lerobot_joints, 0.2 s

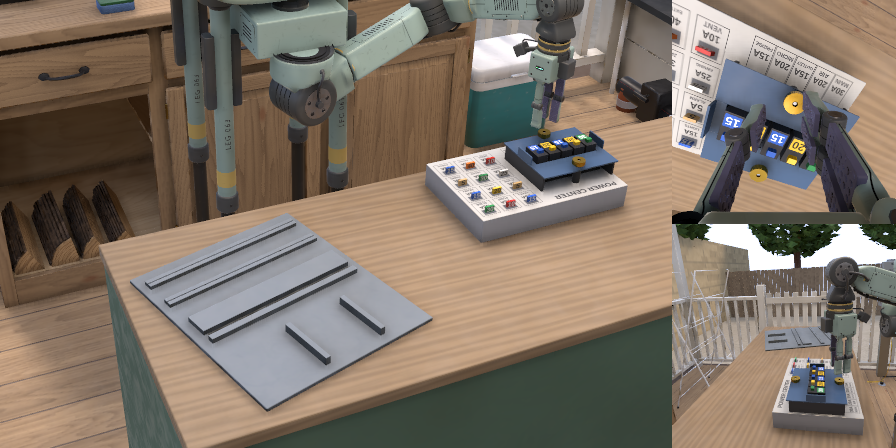R joints -104 108 70 89 71 109 165, 507 421 1010, 0 0 -100, -40 91 0, 35. Torso joints 587. Base. Camera 2031 -745 2005, -75 34 -56, 41 91 2
{"j1.pos": -103.6, "j2.pos": 108.0, "j3.pos": 70.4, "j4.pos": 88.7, "j5.pos": 71.4, "j6.pos": 109.0, "j7.pos": 164.7, "grip.pos": 29, "t1.pos": 587.1, "forward.pos": 0.0, "left.pos": 0.0, "turn_left.pos": 0.0}

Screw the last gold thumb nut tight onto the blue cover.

{"j1.pos": -103.9, "j2.pos": 110.1, "j3.pos": 67.9, "j4.pos": 93.7, "j5.pos": 67.2, "j6.pos": 109.4, "j7.pos": 158.5, "grip.pos": 58, "t1.pos": 586.9, "forward.pos": -0.1, "left.pos": 0.0, "turn_left.pos": 0.0}
